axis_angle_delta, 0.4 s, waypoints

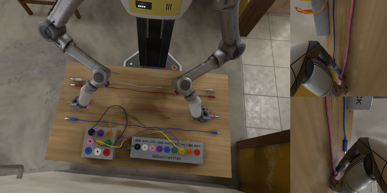R 481 -392 12, 2 -82 -57, 100 2 0, 9, tips 16 33 135, 17 69 135, 6 47 80, -11 43 71. L 484 324 12, 1 82 -57, -100 1 0, 12, tips 15 -31 134, 16 -71 136, 7 -47 80, -11 -44 71. Base. Camera 748 27 1045, -31 -4 -95, -10 99 -1

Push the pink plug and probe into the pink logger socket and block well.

right position: 0.0 0.0 -0.2; rotation: 0.59 0.80 0.11 0.2; gripper: 0.0; thumb: 0.1 0.6 0.0; index: 0.0 -0.4 0.0; middle: 0.0 0.0 0.0; ring: 0.0 0.0 0.0
left position: 0.1 0.0 -0.2; rotation: -0.66 0.73 0.18 0.2; gripper: 0.2; thumb: 0.1 -0.8 -0.2; index: 0.2 0.9 -0.3; middle: 0.0 0.0 -0.3; ring: 0.0 0.0 -0.2
base: 0.0 0.0 0.0
